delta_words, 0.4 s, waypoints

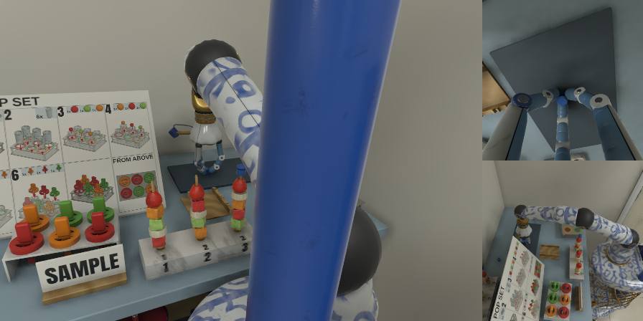R -85 411 879, 1 100 1, 40 -1 91, 13, tips 0 -15 146, 12 7 147, -14 8 146. Base. Camera 438, 2 40 92, 100 -5 0

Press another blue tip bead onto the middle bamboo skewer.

R up 24 close 13t500504498i495497497m505497498
